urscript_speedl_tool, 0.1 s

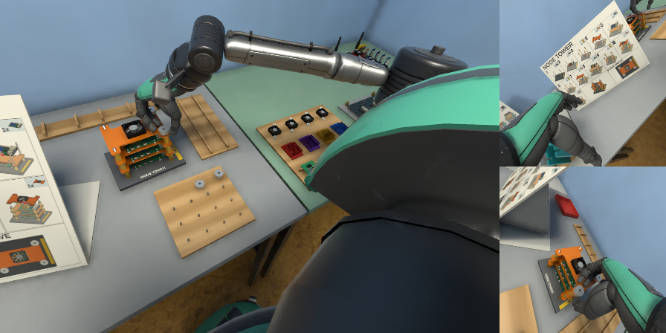R -152 362 386, -1 100 2, -94 -1 34, 29, tips 15 25 124, 24 68 125, 6 69 125, -10 40 62, -22 40 56. L -495 271 -116, 0 100 0, 29 0 -96, 96, tips 15 12 123, 21 -106 124, 4 -106 125, -13 -107 122, -28 -104 102. Base. Head -46 46. Camera 484, 7 78 62, 100 -9 0

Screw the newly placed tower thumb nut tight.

speedl(in_tool([0.003, -0.002, 0.010, -0.01, 0.04, -0.71]), a=5) # right
rq_move(178) # right
set_thumb([0.000, 0.000, 0.000]) # right
set_index([0.000, 0.000, 0.000]) # right
set_middle([0.000, 0.000, 0.000]) # right
set_ring([-0.001, 0.001, 0.012]) # right
set_little([0.000, 0.000, 0.000]) # right
speedl(in_tool([0.000, 0.000, 0.000, 0.00, 0.00, 0.00]), a=5) # left
rq_move(0) # left
set_thumb([0.000, 0.000, 0.000]) # left
set_index([0.000, 0.000, 0.000]) # left
set_middle([0.000, 0.000, 0.000]) # left
set_ring([0.000, 0.000, 0.000]) # left
set_little([0.000, 0.000, 0.000]) # left
set_base([0.000, 0.000, 0.00])
set_head([0.00, 0.00])
